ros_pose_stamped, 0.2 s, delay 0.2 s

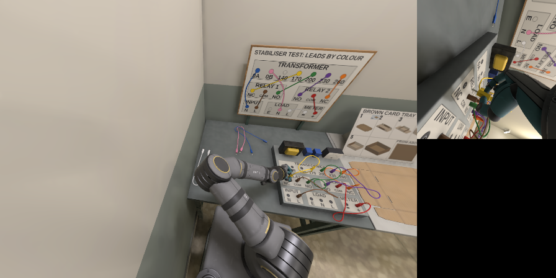R 425 -157 89, -9 -82 -57, 99 -11 0, 2, tips 16 28 90, 17 47 91, 5 38 52. Base. Camera 14 179 764, 62 17 -77, 26 -97 0
pose: {position: {x: 0.4245, y: -0.1570, z: 0.0889}, orientation: {x: 0.659, y: 0.593, z: -0.345, w: 0.309}}
gripper: {position: 0.0021}
thumb: {thumb_x: 0.0158, thumb_y: 0.0279, thumb_z: 0.0900}
index: {index_x: 0.0167, index_y: 0.0472, index_z: 0.0915}
middle: {middle_x: 0.0054, middle_y: 0.0380, middle_z: 0.0522}
base: {forward: 0.0000, left: 0.0000, turn_left: 0.000}

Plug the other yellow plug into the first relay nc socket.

pose: {position: {x: 0.4255, y: -0.1582, z: 0.0795}, orientation: {x: 0.659, y: 0.594, z: -0.344, w: 0.309}}
gripper: {position: 0.0003}
thumb: {thumb_x: 0.0171, thumb_y: 0.0390, thumb_z: 0.0848}
index: {index_x: 0.0175, index_y: 0.0364, index_z: 0.0846}
